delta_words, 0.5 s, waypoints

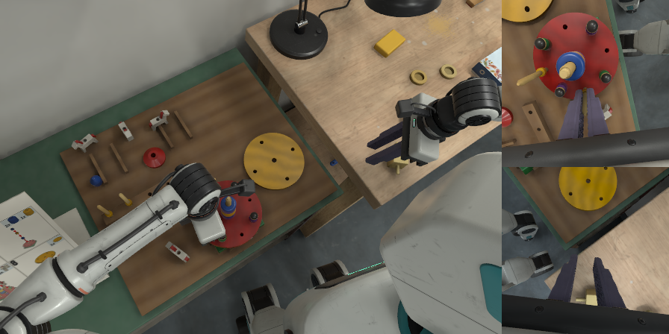R 329 718 307, -25 97 5, 21 0 98, 28. L -50 768 151, 0 100 0, 40 0 -92, 7. Base. Camera 871, 6 94 35, 100 -7 0

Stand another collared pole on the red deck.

R right 0 L right 0 open 10 B500500500
